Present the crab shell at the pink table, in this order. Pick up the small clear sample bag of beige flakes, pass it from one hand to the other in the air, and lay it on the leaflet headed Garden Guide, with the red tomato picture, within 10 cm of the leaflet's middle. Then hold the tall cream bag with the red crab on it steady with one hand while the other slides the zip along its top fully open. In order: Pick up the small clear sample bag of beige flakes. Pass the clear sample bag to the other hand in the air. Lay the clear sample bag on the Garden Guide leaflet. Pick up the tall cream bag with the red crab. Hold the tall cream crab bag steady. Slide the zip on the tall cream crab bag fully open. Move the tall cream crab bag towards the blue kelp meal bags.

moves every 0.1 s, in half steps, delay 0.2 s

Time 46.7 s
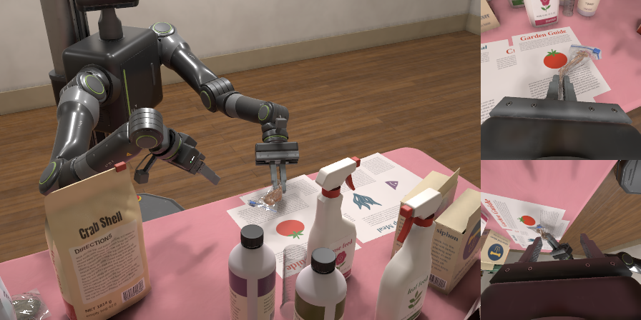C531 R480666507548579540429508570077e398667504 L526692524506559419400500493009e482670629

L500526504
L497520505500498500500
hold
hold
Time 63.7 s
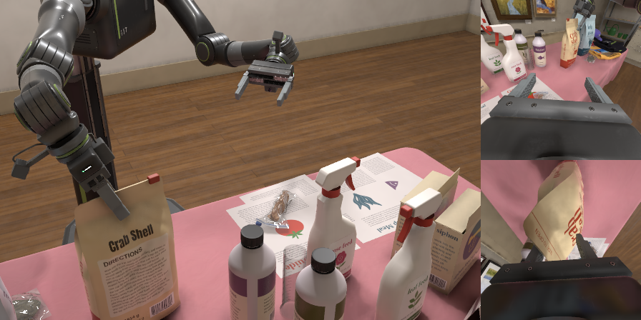C531 R449636434542591503458517589060e402595503 L512636546465526410407500537099e479638645

R497498510500500500460
hold
hold
hold
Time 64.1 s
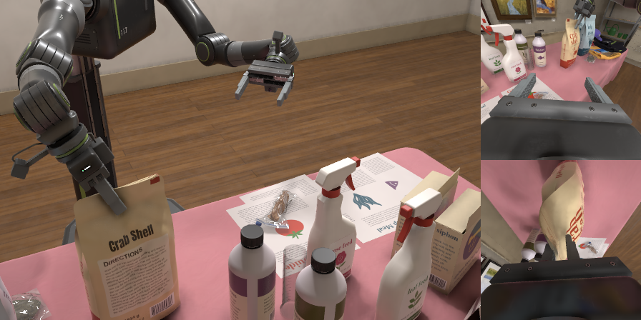C531 R449635434542591502458517589011e402595503 L512636546465526410407500537099e479638645

hold
hold
hold
hold
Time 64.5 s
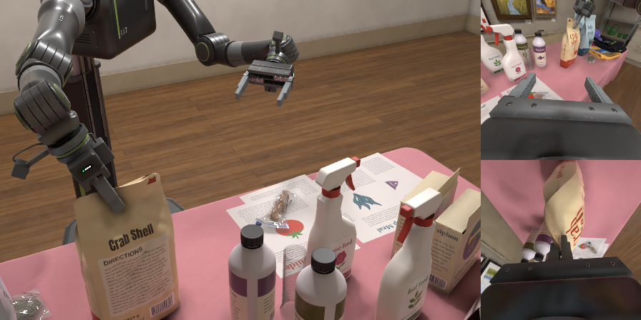C531 R449636434542591502458517589002e401595503 L512636545465526410407500537099e479638645

hold
hold
hold
hold
hold
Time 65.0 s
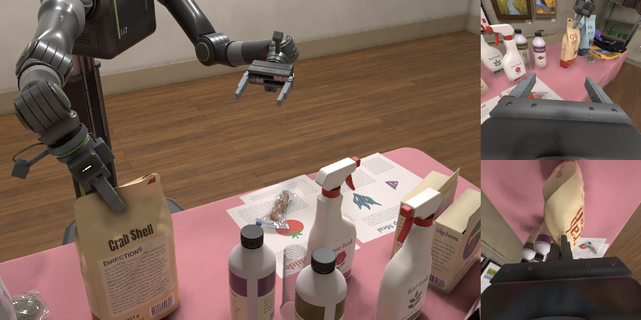C531 R449636434542591502458517589002e401595503 L512636546464526410407500537099e479638645

hold
hold
hold
hold
hold
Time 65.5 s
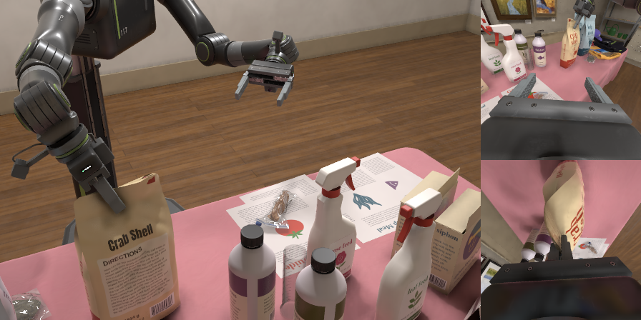C531 R449636434542591502458517589002e401595503 L512636545464526410407500537099e479638645

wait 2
R498484508
R499472511
R501464512
R498460513
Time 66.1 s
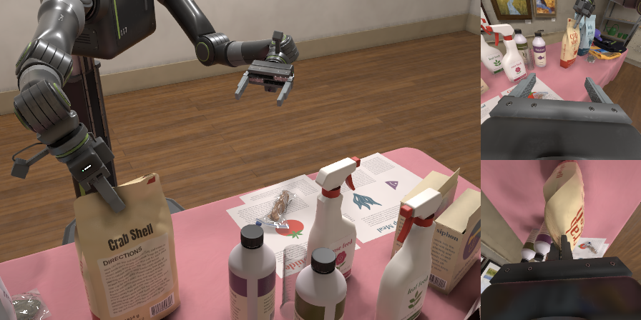C531 R449635434542591502458517589002e402595503 L512636546465526410407500537099e479638645

R497456514
R497458514
hold
R494470512
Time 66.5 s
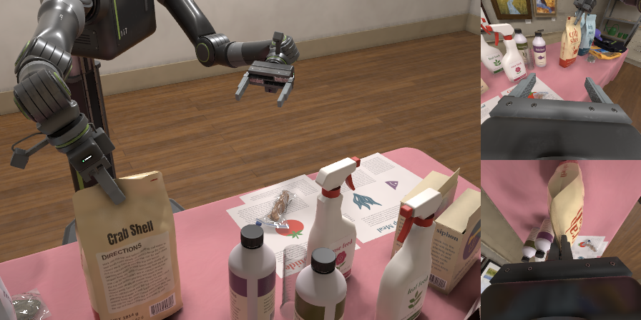C531 R449630435541591503457516589002e401593503 L512637545465526410407499537099e479638645

R492476512
hold
hold
hold
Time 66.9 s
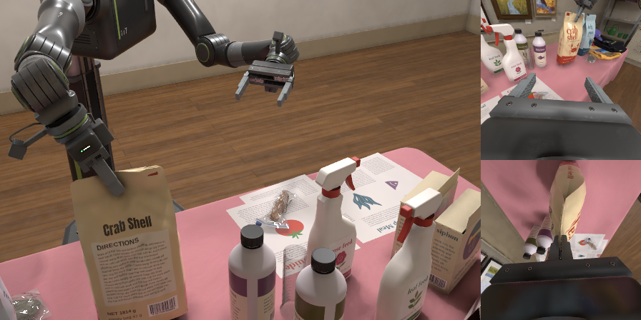C531 R449627435542591502458517589002e402591502 L512636545465526410407500537099e479638645

hold
hold
hold
hold
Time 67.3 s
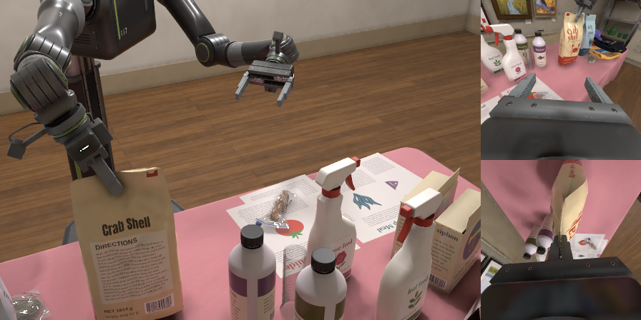C531 R449627435541591503458517589002e402591502 L512636545465526410407500537099e479638645

hold
hold
hold
hold
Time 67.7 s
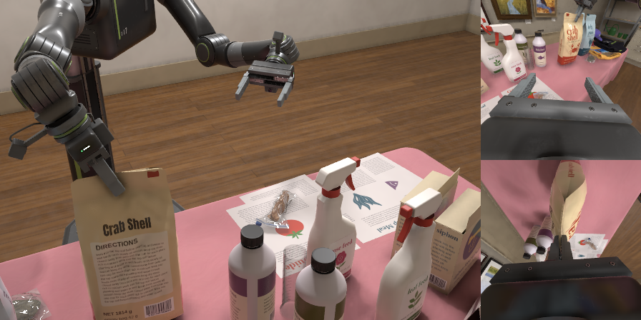C531 R449627435542591503458517589002e402591502 L512637545465526410407500537099e479638645

hold
hold
hold
hold
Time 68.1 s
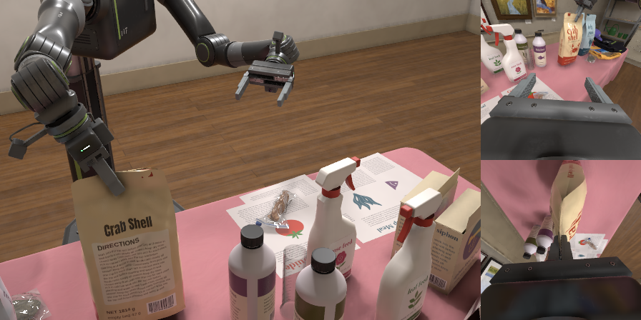C531 R449627435542591503458517589002e402591502 L512636545465526410407500537099e479638645

hold
hold
hold
hold
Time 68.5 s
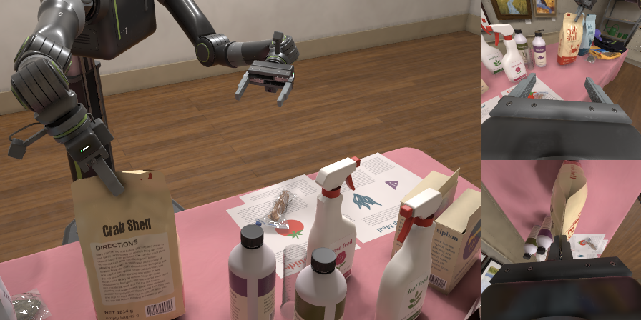C531 R449627435541591502458517589002e402591502 L512637545464526410407500537099e479638645

hold
hold
hold
hold
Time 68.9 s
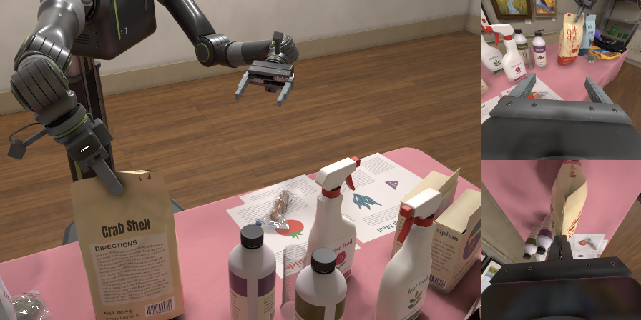C531 R449627435541591503458517589002e402591502 L512637545464526410407500537099e479638645

hold
hold
hold
hold
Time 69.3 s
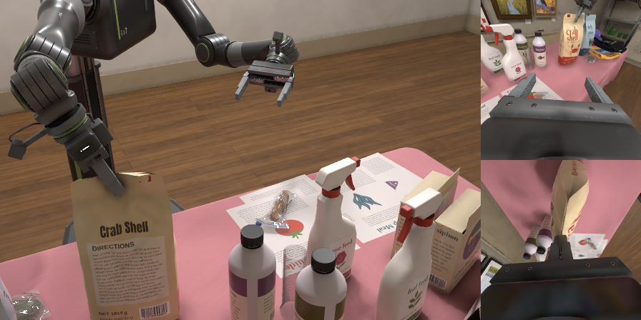C531 R449627435542591503458517589002e402591502 L512637545464526410407500537099e479638645

hold
hold
hold
hold
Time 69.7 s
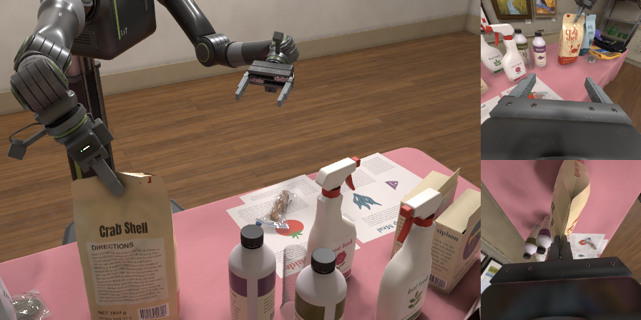C531 R449627435542591503458517589002e402591502 L512637545465526410407500537099e479638645

hold
hold
hold
hold
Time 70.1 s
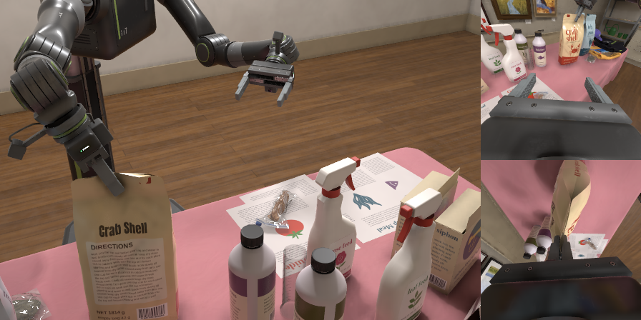C531 R449627435542591503458517589002e402591502 L512637545465526410407500537099e479638645

hold
hold
hold
hold
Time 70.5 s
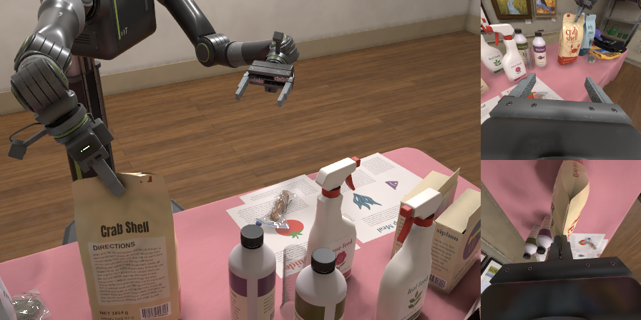C531 R449627435542591503458517589002e402591502 L512637545465526410407500537099e479638645

hold
hold
hold
hold
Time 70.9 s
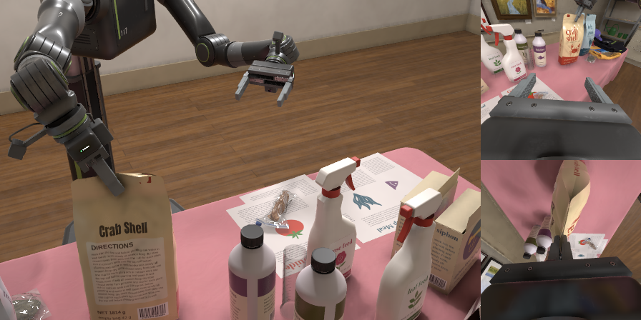C531 R449627435542591503458517589002e402591502 L512637545465526410407500537099e479638645

hold
hold
hold
hold
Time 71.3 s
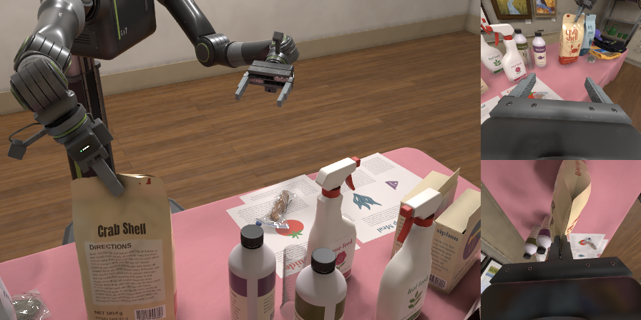C531 R449627435542591503458517589002e402591502 L512637545464526410407499537099e479638645

hold
hold
hold
hold
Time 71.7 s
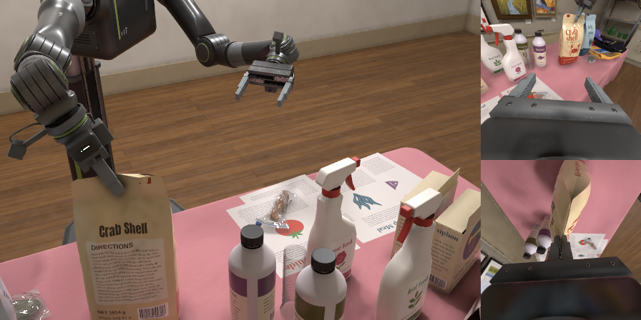C531 R449627435542591503458517589002e402591502 L512637545465526410407500537099e479638645

hold
hold
hold
hold
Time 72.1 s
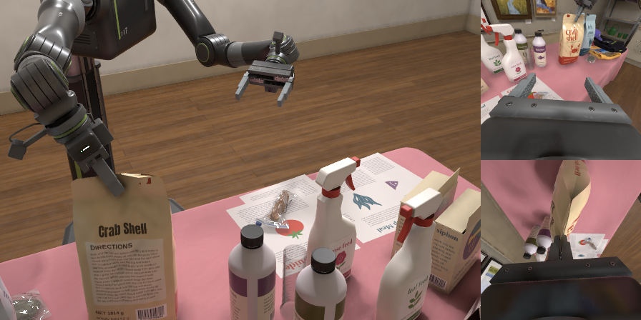C531 R449627435542591503458517589002e402591502 L512637545465526410407500537099e479638645

hold
hold
hold
hold
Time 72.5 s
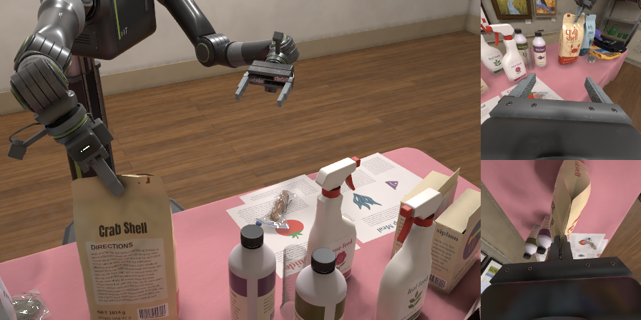C531 R449627435542591503458517589002e402591502 L512637545465526410407500537099e479638645

hold
hold
hold
hold
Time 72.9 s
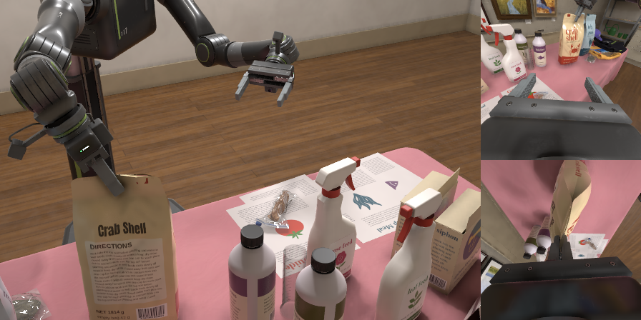C531 R449627435542591503458517589002e402591502 L512637545465526410407500537099e479638645

hold
hold
hold
hold
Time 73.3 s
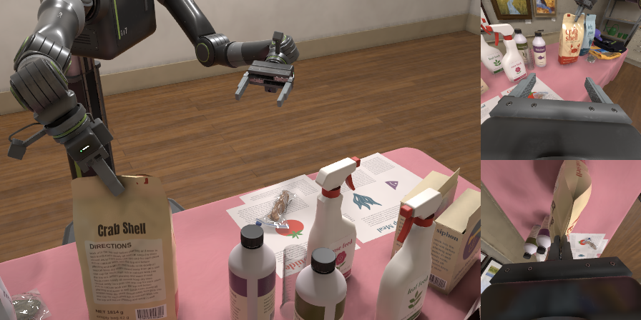C531 R449627435542591503458517589002e402591502 L512637545464526410407500537099e479638645

hold
hold
hold
hold
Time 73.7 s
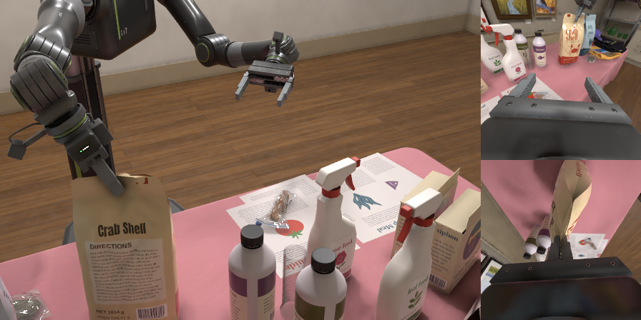C531 R449627435542591503458517589002e402591502 L512637545465526410407500537099e479638645

R493486514
hold
hold
hold
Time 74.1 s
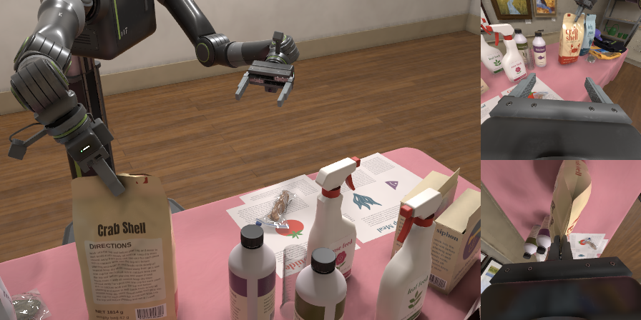C531 R449627435542591503458517589002e401591502 L512637545465526410407500537099e479638645

hold
hold
hold
hold
